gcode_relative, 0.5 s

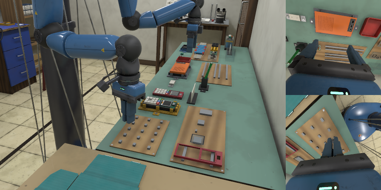R 336 -262 50, 0 0 -100, -95 33 0, 9. L 407 383 137, 0 0 -100, 0 100 0, 94. Base. Camera 608 -871 440, -31 85 -42, 93 35 2

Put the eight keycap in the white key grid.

T1 G91 G1 X2.0 Y61.3 Z0.8 A-0.1 B0.1 C-52.7 S6.1
